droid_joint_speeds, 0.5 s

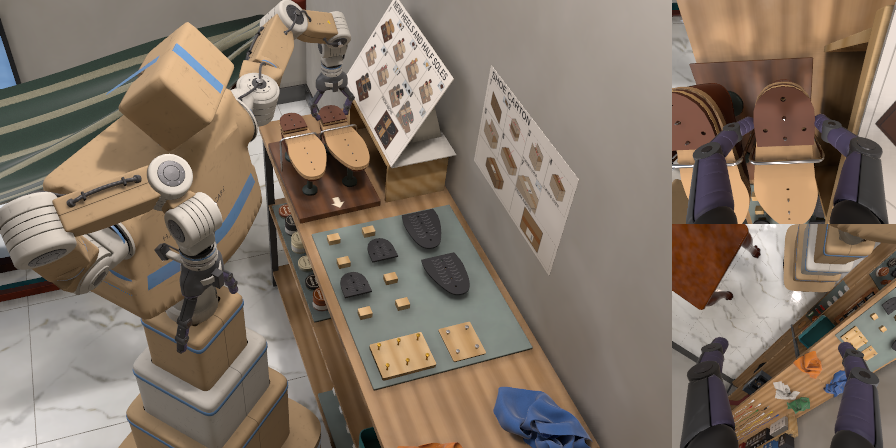R joints 160 30 -118 115 -77 58 77, 279 -238 500, 0 0 -100, 0 100 0, 126, tips 0 -74 146, 0 74 147. L joints 76 115 -119 60 -53 26 -90, -54 749 148, 1 0 -100, 66 75 1, 68, tips 0 43 146, 0 -41 147. Torso joints 595. Base. Camera 897 -883 1619, -35 61 -72, 86 51 1

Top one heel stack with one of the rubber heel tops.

[0.00, 0.00, 0.00, 0.00, 0.00, 0.00, 0.00, 0.00, 0.000, 0.000, 0.000, 0.000, 0.000, 0.000, 0.00, 0.00, 0.00, 0.00, 0.00, 0.00, 0.00, 0.40, 0.000, 0.010, 0.000, 0.000, -0.012, -0.001, 0.000, 0.000, 0.000, 0.000]
